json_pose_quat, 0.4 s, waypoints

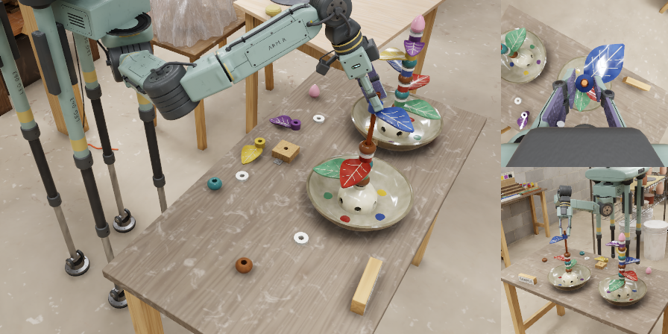R 862 115 337, 44 23 -87, 47 -88 0, 30. Base. Camera 1155 -851 998, -40 63 -67, 84 55 0
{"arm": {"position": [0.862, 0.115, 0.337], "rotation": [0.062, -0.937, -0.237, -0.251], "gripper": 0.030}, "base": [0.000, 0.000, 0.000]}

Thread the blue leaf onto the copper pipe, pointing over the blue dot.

{"arm": {"position": [0.862, 0.115, 0.266], "rotation": [0.061, -0.939, -0.226, -0.251], "gripper": 0.022}}
